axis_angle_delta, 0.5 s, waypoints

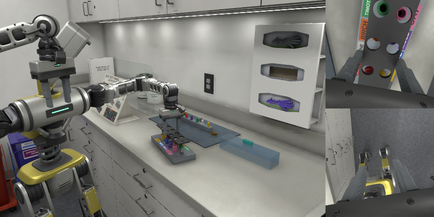R 369 -135 406, 0 0 -100, 0 -100 0, 47. L 340 439 102, 0 0 -100, -47 -88 0, 59. Base. Camera 1080 -510 610, -61 73 -31, 77 63 -4

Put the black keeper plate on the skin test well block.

right position: 0.0 0.0 0.0
left position: 0.1 -0.6 -1.0; rotation: 0.00 0.00 -1.00 0.5; gripper: 4.9
base: 0.0 0.0 0.0
